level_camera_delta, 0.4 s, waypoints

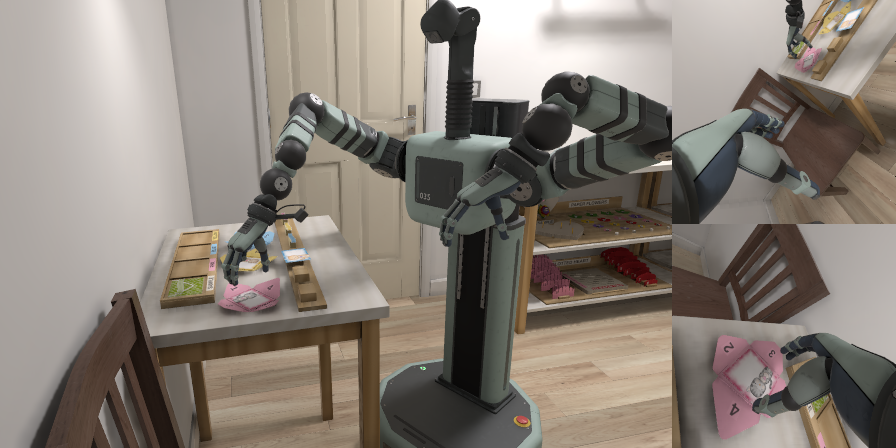R -198 416 947, 0 100 1, -71 0 -71, 70, tips 12 -2 104, 20 81 105, 6 81 105, -8 34 56. L 222 274 754, 1 100 1, 100 -1 4, 81, tips 13 10 103, 18 -89 104, 3 -89 105, -11 -90 102. Base. Camera 476, -1 31 95, 100 3 0

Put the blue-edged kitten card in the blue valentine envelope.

R534492568500524500502t500499500i500501500m500500500r500500500 L501499501500500500500 B500500500
